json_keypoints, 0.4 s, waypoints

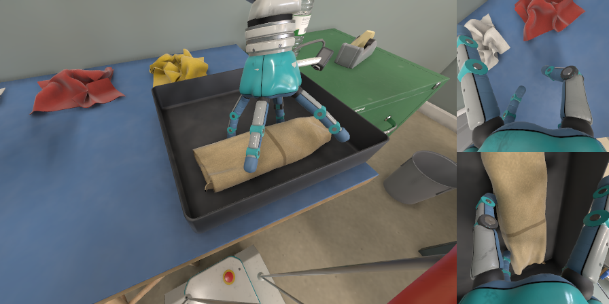R 290 -181 41, -38 3 -93, -59 77 27, 126, tips 0 -73 123, 98 0 106, 0 99 106, -73 0 123. L 481 222 157, 48 -1 -88, 25 -96 15, 40, tips 0 27 123, 96 0 108, 0 -27 123, -96 0 108. Base. Head -26 52. Camera 145 -33 253, 56 -27 -78, -44 -90 0
{"right": {"points": [334.9, -185.0, 151.8, 332.4, -237.2, 21.4, 246.7, -125.4, 60.2], "thumb": [0.0, -73.0, 122.9], "index": [98.3, 0.0, 106.2], "middle": [0.0, 98.6, 106.3], "ring": [-72.7, 0.0, 122.7]}, "left": {"points": [424.4, 222.9, 263.0, 489.0, 192.8, 161.9, 473.9, 250.6, 153.1], "thumb": [0.0, 26.8, 123.0], "index": [96.4, 0.0, 108.4], "middle": [0.0, -27.0, 123.4], "ring": [-96.3, 0.0, 108.5]}, "base": [0.0, 0.0, 0.000], "head": [-0.450, 0.901]}

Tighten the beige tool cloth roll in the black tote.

{"right": {"points": [321.3, -184.6, 151.7, 318.6, -236.9, 21.3, 232.9, -125.2, 60.1], "thumb": [0.0, -72.3, 123.1], "index": [98.0, 0.0, 106.5], "middle": [0.0, 98.6, 106.4], "ring": [-73.2, 0.0, 122.8]}, "left": {"points": [424.1, 222.2, 263.7, 488.8, 192.1, 162.6, 473.7, 250.0, 153.7], "thumb": [0.0, 26.9, 123.0], "index": [96.2, 0.0, 108.6], "middle": [0.0, -27.1, 123.4], "ring": [-96.5, 0.0, 108.8]}, "base": [0.0, 0.0, 0.001]}
